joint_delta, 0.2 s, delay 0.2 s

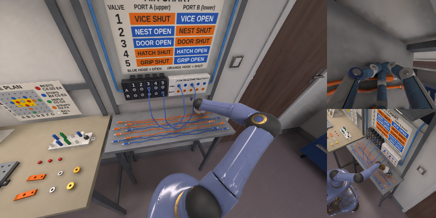R joints -114 -57 -113 101 -108 51 147, 638 -283 19, 54 -44 -71, -26 -90 36, 0, tips 0 -8 148, 8 4 148, -6 5 148. Torso joints 425. Base. Head -10 41. Camera 23 136 617, 74 -13 -66, -18 -98 0

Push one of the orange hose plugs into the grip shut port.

R509516516501524504483500t500514494i483491491m516490490 B500500500
